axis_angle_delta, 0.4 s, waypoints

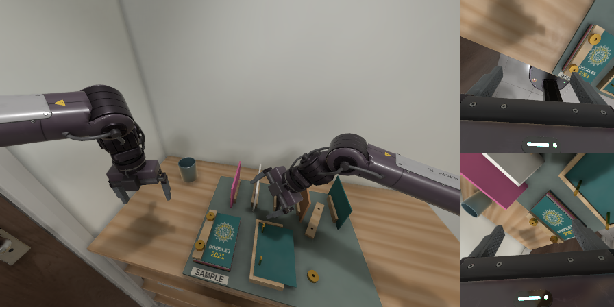R 484 -153 209, 27 50 -82, -84 -30 -46, 110. L 481 198 264, 0 0 -100, 0 -100 0, 110. Base. Camera 143 -10 658, 80 -9 -60, -11 -99 0

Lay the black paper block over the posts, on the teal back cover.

right position: 0.8 0.1 0.0; rotation: -0.69 -0.41 0.60 24.0
left position: 0.0 0.0 0.0
base: 0.0 0.0 0.0
